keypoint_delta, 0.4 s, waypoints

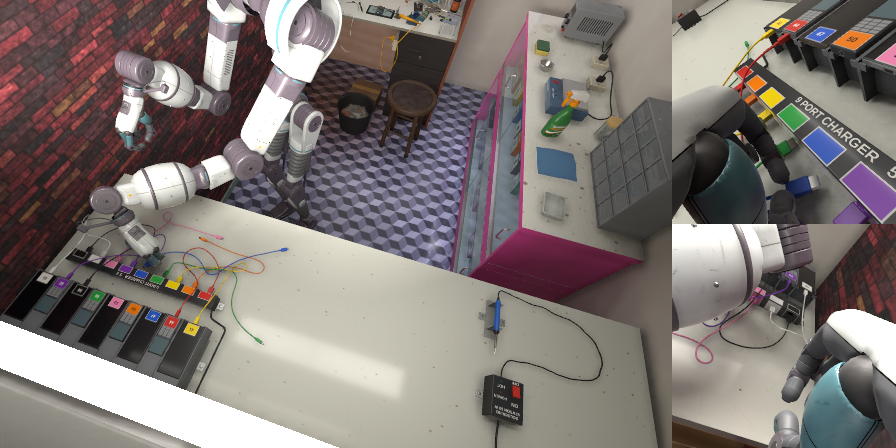R -630 903 831, 0 100 0, -46 0 -89, 2, tips 24 42 133, 27 75 135, 9 54 93. L -575 1076 460, -4 99 -11, -84 3 54, 3, tips 24 -39 133, 28 -68 136, 9 -56 79. Base. Camera 1102, 4 86 50, 100 -5 0

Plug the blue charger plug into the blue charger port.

R500500500498501495502501503t500499500i500499499m499500500 L502512499500500500492501505t501493497i501507496m500500500 B500500500
